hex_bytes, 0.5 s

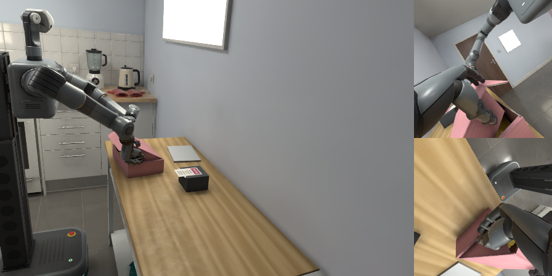R -266 570 1301, 56 50 66, -61 79 -8, 4, tips 16 36 124, 24 57 125, 6 57 125, -13 57 122. L -418 533 1530, -3 76 -65, -14 64 76, 83, tips 18 2 124, 28 -95 125, 6 -100 124, -17 -93 121. Base. Camera 1478, 3 32 95, 100 -9 0

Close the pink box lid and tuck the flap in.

7FB7EF7F8800800800F5E8008008008008008008008008008008008008017EE7FC8098018012487FB82B7F38008008008007F480C800800800800800800
